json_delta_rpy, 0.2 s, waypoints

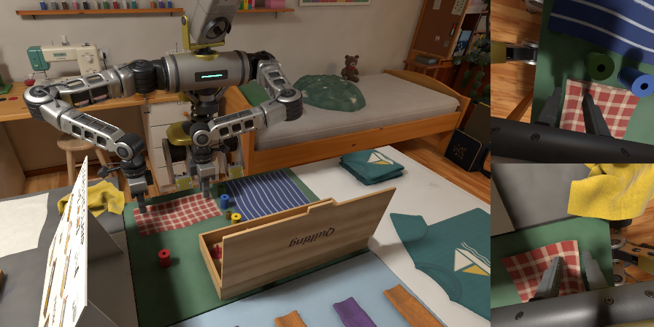R 325 -306 25, 0 0 -100, -100 -1 0, 32. L 322 -104 26, 0 0 -100, 100 1 0, 32. Base. Camera 1121 -311 648, -77 34 -53, 39 92 3

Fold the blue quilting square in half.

{"right": {"position": {"x": 1.0, "y": -0.3, "z": 26.0}}, "left": {"position": {"x": 1.0, "y": -0.3, "z": 26.0}, "rotation": {"roll": -0.7, "pitch": -0.1, "yaw": 0.0}}}
